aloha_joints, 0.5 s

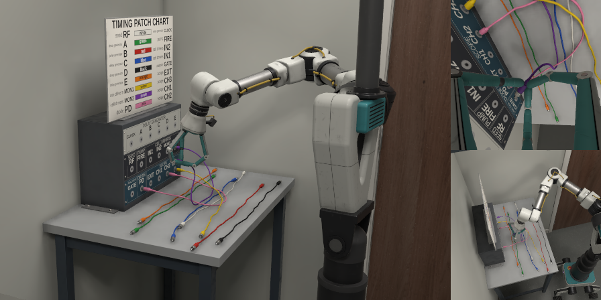R joints 106 48 -111 115 78 -66 -67, 629 -178 109, 30 6 -95, -71 68 -18, 4, tips 0 -10 164, 5 5 165, -4 7 165. Torso joints 368. Base. Camera -414 1269 656, 50 -83 -26, -85 -52 2
[1.843, 0.839, -1.943, 2.010, 1.362, -1.155, -1.175, 0.03, 0.000, -0.010, 0.164, 0.005, 0.005, 0.165, -0.004, 0.007, 0.165, 0.368, 0.000, 0.000, 0.000]

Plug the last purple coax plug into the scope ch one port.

[1.698, 0.842, -2.020, 1.839, 1.079, -1.042, -0.880, 0.10, 0.000, 0.009, 0.153, -0.014, -0.010, 0.148, 0.014, -0.014, 0.146, 0.369, 0.000, 0.000, 0.000]
